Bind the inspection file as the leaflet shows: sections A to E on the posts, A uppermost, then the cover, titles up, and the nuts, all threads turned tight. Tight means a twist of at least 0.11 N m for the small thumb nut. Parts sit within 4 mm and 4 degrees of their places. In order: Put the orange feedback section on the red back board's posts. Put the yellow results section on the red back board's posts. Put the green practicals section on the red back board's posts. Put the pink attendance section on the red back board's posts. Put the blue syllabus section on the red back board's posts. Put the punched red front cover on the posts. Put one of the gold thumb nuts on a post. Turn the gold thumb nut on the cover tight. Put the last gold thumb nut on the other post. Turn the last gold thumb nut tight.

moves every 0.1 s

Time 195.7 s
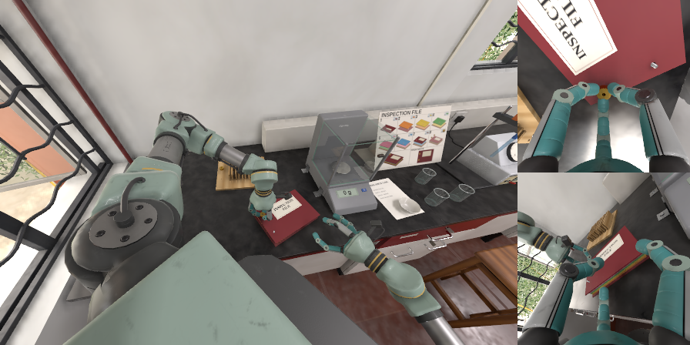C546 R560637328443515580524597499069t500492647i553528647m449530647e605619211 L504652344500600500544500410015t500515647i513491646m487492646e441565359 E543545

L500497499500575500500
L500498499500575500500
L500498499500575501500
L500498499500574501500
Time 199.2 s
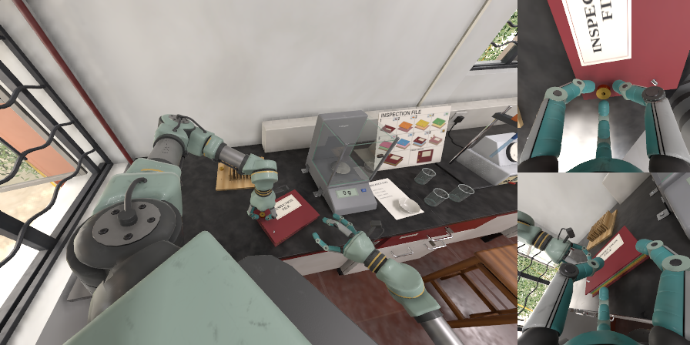C546 R560638328443515580524597499069t500492647i553528647m449530647e605620211 L504652344499600500586500448031t500524647i520488647m479488646e440568358 E543545

L500498498500426499500
L500498498500425499500e496511497
L500499498500425500500
L500499499501425500500
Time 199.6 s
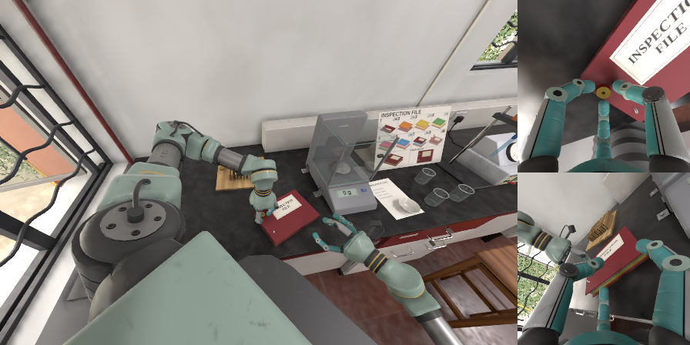C546 R560637328443515580524597499069t500492647i553528647m449530647e605619211 L504652344500600500595500530031t500524647i520488647m479488646e438572357 E543545

L500499499500425500500
L500498499500425500500
L500499498500425500500
L500499498500425500500
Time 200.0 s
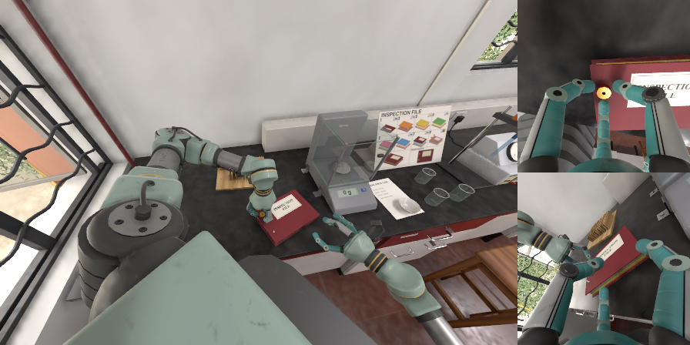C546 R560637328443515580524597499069t500492647i553528647m449530647e605619211 L504651344500600500541500591031t500524647i520488647m479488646e436577355 E543545

L500499498500426500500
L500498498500426500500
L500498499500426500500
L500499498500425500500e500513495
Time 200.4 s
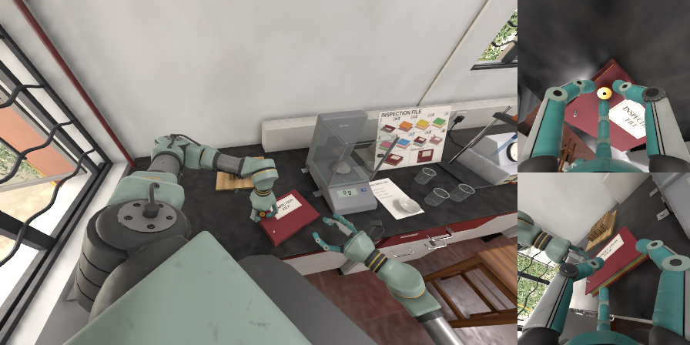C546 R560637328443515580524597499069t500492647i553528647m449530647e605619211 L504651344500600500459500591031t500524647i520488647m479488646e435582353 E543545

L500499499501425500500
L500499498500429500500
L500498499500449500500
L500499498500472500500
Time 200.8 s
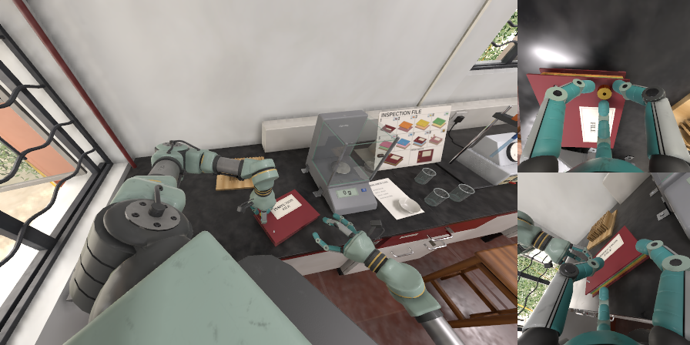C546 R560637328443515580524597499069t500492647i553528647m449530647e605619211 L504651344500600500406500535031t500524647i520488647m479488646e434586351 E543545

hold
hold
L500498499
hold
L500498499
hold
L500499499
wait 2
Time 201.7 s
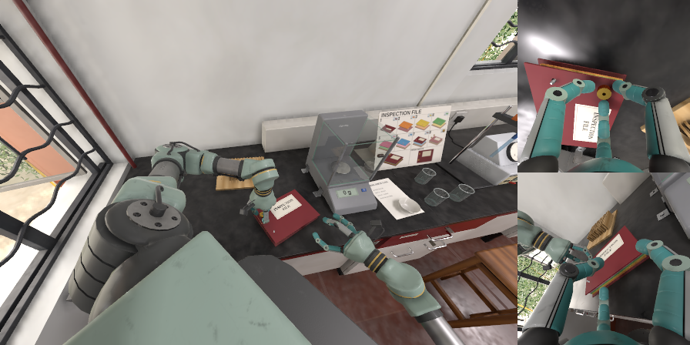C546 R560637328443515580524597499069t500492647i553528647m449530647e605619211 L504652344500600500404500527031t500524647i520488647m479488646e434587351 E543545

L500499499500502500500t500494500i496503500m504502500
L500499499500506500500
L500498499500513500500t500494500i496503500m504502500
L500498499500523500500t500494500i495503500m504502500
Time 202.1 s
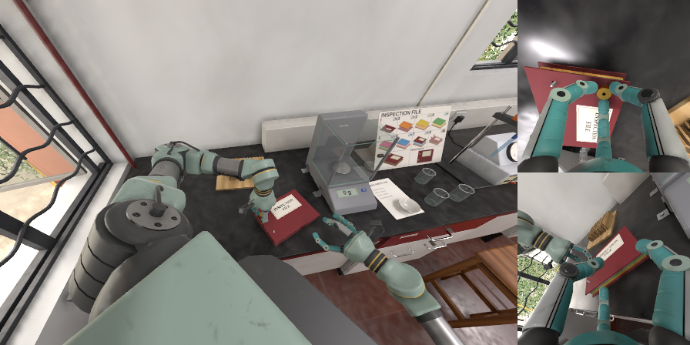C546 R560637328443515580524597499069t500492647i553528647m449530647e605619211 L504652344500600500406500535022t500518647i516491647m483490646e434586351 E543545

L500498499500540500500t500494500i495502500m504502500
L500499499500557500500t500499500i495503500m504502500
L500499499500568500500t500496498i497503498m503502498
L501499499500573500500t500490495i490507494m510506494
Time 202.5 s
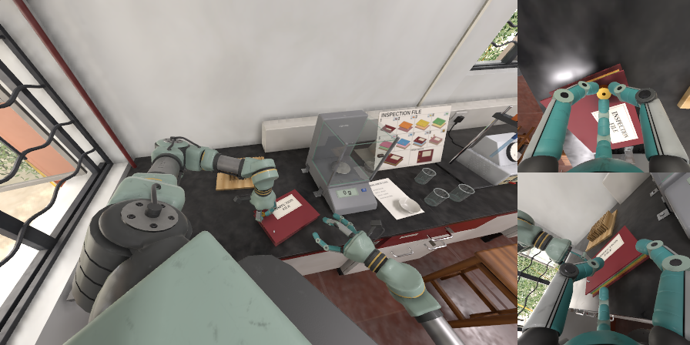C546 R560637328443515580525597499069t500492647i553528647m449530647e605619211 L504652344500600500444500583018t500516647i514491647m485491647e435583352 E543545

L500499499500574500500t500484492i483511489m516509490
L501498499500575500500t500483491i481512488m518510489
L501498499500575500500i482512488
L501498498500575500500
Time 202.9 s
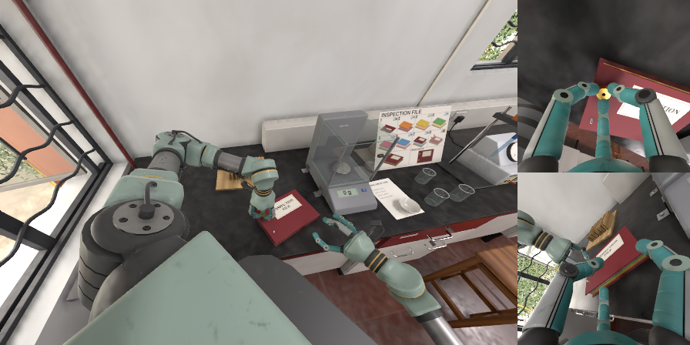C546 R560637328443515580524597499069t500492647i553528647m449530647e605619211 L504652344500600500525500597015t500515646i513491646m486491646e436579354 E543545

L500498498500575500500e506483507
L500497498500575500500t500485492i483513488
L500497498500575500500
L500497498500574500500
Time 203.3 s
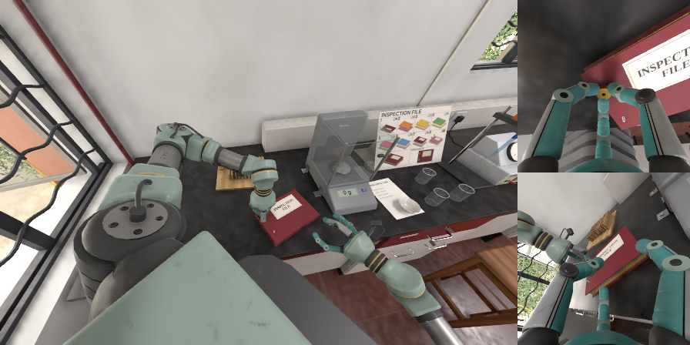C546 R560637328443515580524597499069t500492647i553528647m449530647e605619211 L504652344500600500589500545015t500515646i513491646m486491646e438573356 E543545

L500498498500574500500
L500498498500574500500
L500497499500575500500
L500497499500575500500
